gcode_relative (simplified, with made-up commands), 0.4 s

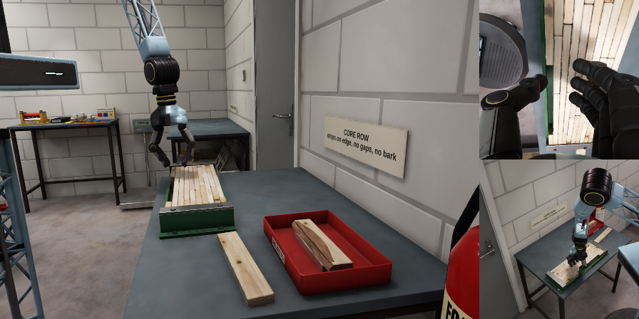R 378 375 114, 7 3 -100, 91 41 7, 35, tips 0 -30 176, 30 28 178, 0 28 178, -30 29 178. Camera 855 -524 336, -27 94 -22, 96 27 -3

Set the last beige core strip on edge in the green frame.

G91 G1 X2.1 Y-3.0 Z-0.1 A0.0 B0.0 C0.0 S50.6
M100 (thumb) 0.0 -2.7 1.0
M100 (index) 0.0 3.6 0.0
M100 (middle) 0.0 2.6 0.0
M100 (ring) 0.0 1.7 0.1
